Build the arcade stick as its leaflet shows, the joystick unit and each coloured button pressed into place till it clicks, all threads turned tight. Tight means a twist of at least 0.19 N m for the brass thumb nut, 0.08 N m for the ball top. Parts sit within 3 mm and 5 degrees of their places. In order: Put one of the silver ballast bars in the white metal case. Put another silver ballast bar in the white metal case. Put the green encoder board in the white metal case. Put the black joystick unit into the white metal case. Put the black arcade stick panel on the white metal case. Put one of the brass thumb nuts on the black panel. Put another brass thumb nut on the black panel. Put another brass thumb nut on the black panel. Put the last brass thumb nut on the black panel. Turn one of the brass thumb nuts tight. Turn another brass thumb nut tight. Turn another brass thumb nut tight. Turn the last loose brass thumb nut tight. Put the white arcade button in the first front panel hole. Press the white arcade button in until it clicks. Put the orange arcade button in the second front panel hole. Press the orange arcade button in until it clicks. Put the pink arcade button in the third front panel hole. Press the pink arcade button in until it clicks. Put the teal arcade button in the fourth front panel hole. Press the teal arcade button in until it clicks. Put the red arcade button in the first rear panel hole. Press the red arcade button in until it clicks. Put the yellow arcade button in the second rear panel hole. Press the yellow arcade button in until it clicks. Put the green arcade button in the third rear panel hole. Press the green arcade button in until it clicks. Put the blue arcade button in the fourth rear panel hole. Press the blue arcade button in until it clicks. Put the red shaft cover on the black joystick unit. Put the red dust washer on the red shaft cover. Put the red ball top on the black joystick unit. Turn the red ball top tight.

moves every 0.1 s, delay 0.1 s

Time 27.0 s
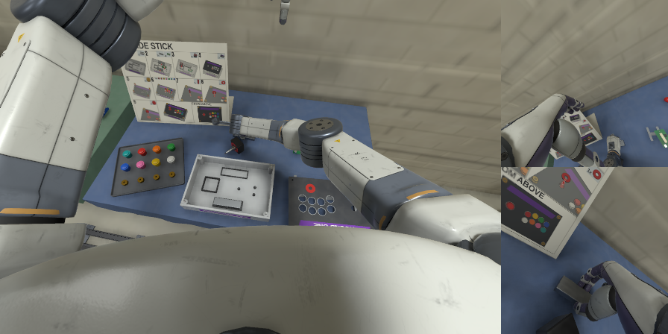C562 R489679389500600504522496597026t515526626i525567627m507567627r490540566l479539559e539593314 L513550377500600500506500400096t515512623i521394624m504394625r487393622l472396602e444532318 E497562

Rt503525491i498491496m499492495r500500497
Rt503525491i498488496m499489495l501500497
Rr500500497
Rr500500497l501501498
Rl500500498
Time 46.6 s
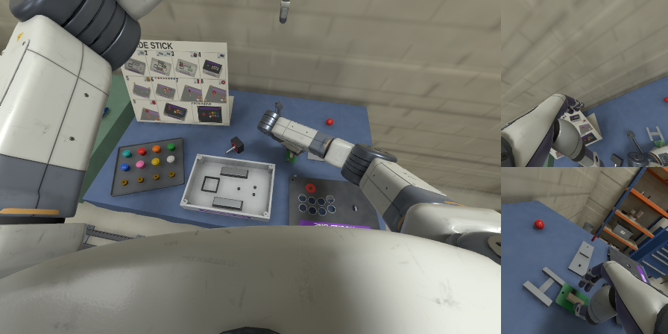C562 R544671362508599513598495480028t515525625i524568626m506568626r490540566l479539559e571605305 L513549377500600500506500400096t515512623i521394624m504394625r487393622l472396602e444532318 E497562

hold
hold
R500508500
R500515500501500501500
R499519500
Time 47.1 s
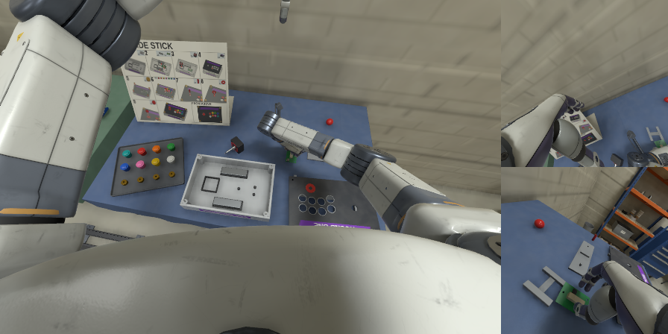C562 R544673362508599513598495480028t515525625i524568626m506568626r490540566l479539559e571605304 L513549377500600500506500400096t515512623i521394624m504394625r487393622l472396602e444532318 E497562

R500517501
R500511500
hold
hold
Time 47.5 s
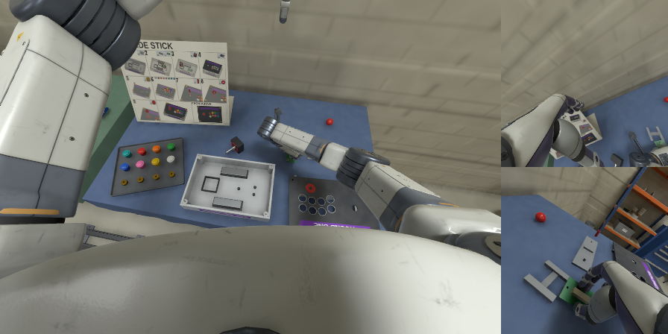C562 R544679362507599514598496480028t515525625i524568626m506568626r490540566l479539559e568607303 L513549377500600500506500400096t515512623i521394624m504394625r487393622l472396602e445532318 E497562

Rt500506500i500494500m500494500
hold
Rt500506500i500494500m500494500
Rt500505500i500494500m500494500
Rt500505500i500494500m500494500
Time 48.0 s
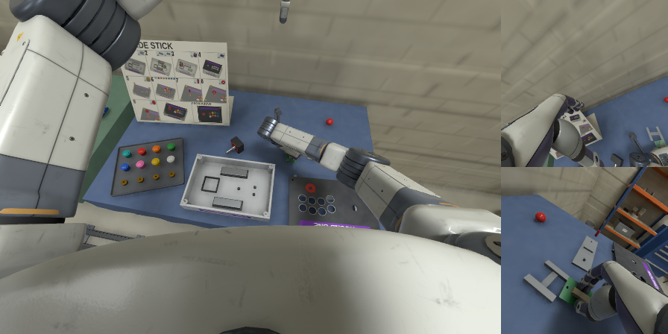C562 R544679362507599514598496480017t515531625i524563626m506562626r490540566l479539559e569607303 L513549377500600500506500400096t515512623i521394624m504394625r487393622l472396602e444532318 E497562

Rt500505500i500494500m500494500
Rt500501500i500493500
Rt500508497i499496498m500496497r500500499
Rt501517494i498493497m499493496r500500497l500500498
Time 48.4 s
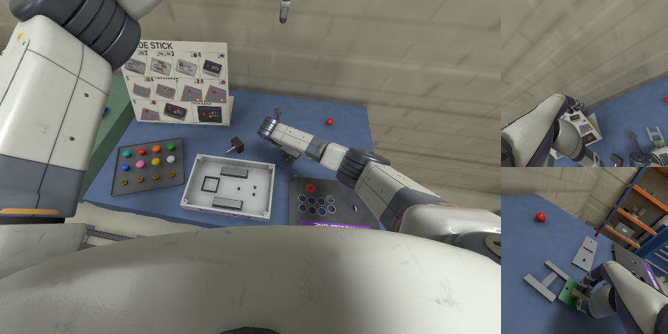C562 R544679362507599514598496480009t515533625i524557627m506557626r490540566l479539559e569607303 L513549377500600500506500400096t515512623i521394624m504394625r487393622l472396602e444532318 E497562

Rt503525490i498492495m499491494
Rt503522492i498490496r500500497l501500497
Rt503522492i498489496m500490496r500500497
Rm500490496r500500497l501501498
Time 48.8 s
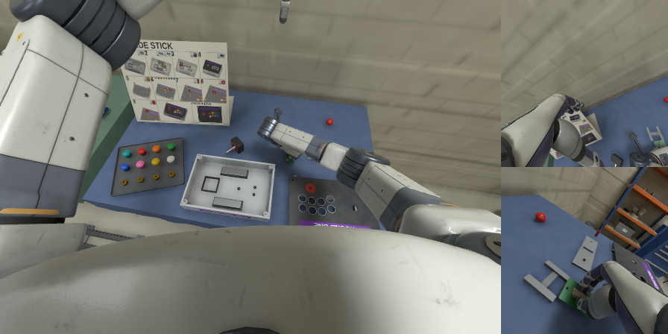C562 R544679362507599514598496480007t515535624i524557625m506557625r490540563l479539557e569607303 L513549377500600500506500400096t515512623i521394624m504394625r487393622l472396602e444532318 E497562

Rr500500497l500500498
hold
Rm499489495r500501497l500500498
R500494500
